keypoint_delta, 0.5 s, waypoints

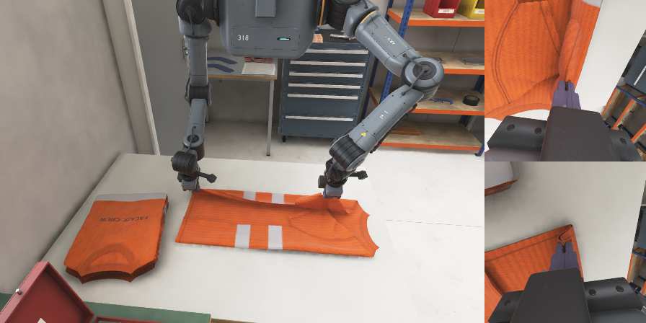R -187 809 951, 5 90 43, 9 -43 90, 4. L 298 745 840, 4 90 42, 9 -43 90, 3. Base. Camera 869, 0 58 81, 100 0 0

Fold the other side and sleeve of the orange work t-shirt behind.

R497522476503492517502494508 L494549450501495508502493517 B500500500
